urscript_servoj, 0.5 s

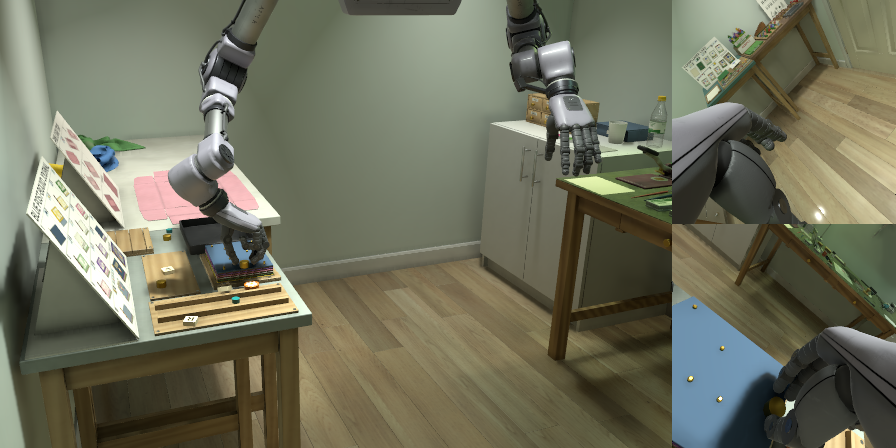R joints -26 30 95 65 -80 -115, 162 -351 49, 2 0 -100, -29 96 0, 23, tips 15 28 124, 22 66 125, 5 66 125, -11 40 66, -27 38 59. L joints -55 25 143 -1 -51 26, 217 314 266, 0 0 -100, -100 0 0, 96, tips 15 12 123, 26 -105 124, 5 -106 125, -16 -106 122, -40 -102 103. Torso joints 784. Base. Camera 1489 -252 595, -94 7 -33, 8 100 0
servoj([-0.4511, 0.5201, 1.6525, 1.1383, -1.3956, -2.0066]) # right
rq_move(193) # right
set_thumb([0.015, 0.028, 0.124]) # right
set_index([0.022, 0.066, 0.125]) # right
set_middle([0.005, 0.066, 0.125]) # right
set_ring([-0.011, 0.040, 0.066]) # right
set_little([-0.027, 0.038, 0.059]) # right
servoj([-0.9683, 0.4433, 2.4985, -0.0258, -0.8889, 0.4584]) # left
rq_move(0) # left
set_thumb([0.015, 0.012, 0.123]) # left
set_index([0.026, -0.105, 0.124]) # left
set_middle([0.005, -0.106, 0.125]) # left
set_ring([-0.016, -0.106, 0.122]) # left
set_little([-0.040, -0.102, 0.103]) # left
set_torso([0.784])
set_base([0.000, 0.000, 0.0000])

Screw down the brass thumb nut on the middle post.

servoj([-0.2616, 0.2267, 1.5413, 0.4216, -1.8922, -2.8331]) # right
rq_move(199) # right
set_ring([-0.012, 0.040, 0.066]) # right
set_little([-0.027, 0.038, 0.060]) # right
servoj([-0.9679, 0.4424, 2.4986, -0.0234, -0.8892, 0.4569]) # left
set_base([0.000, 0.000, -0.0003])
